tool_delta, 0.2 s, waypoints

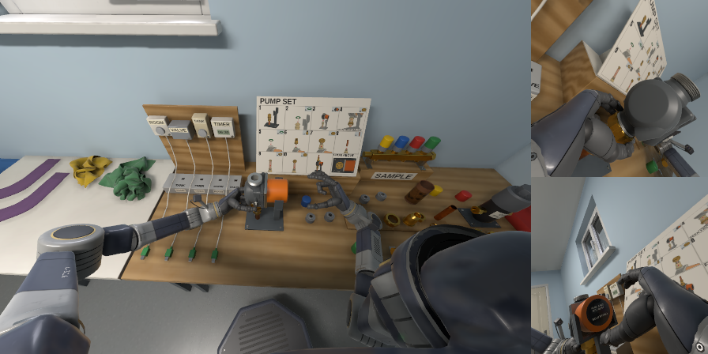R 159 492 363, -100 0 2, 2 -71 71, 89, tips 15 -5 124, 24 99 125, 6 98 126, -10 40 66, -21 39 59. L -36 558 367, 97 0 -22, -22 0 -97, 55, tips 15 -14 125, 24 -85 126, 7 -84 125, -10 -40 66, -21 -38 59. Base. Head -14 49. Camera 694, 0 75 66, 100 0 0

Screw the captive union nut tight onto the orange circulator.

R500500500500500500499t500500500i500500500m500500500r500500500l500500500 L500501500525500500482t502483497i499509500m499510499r500500497l501499498 B500500500
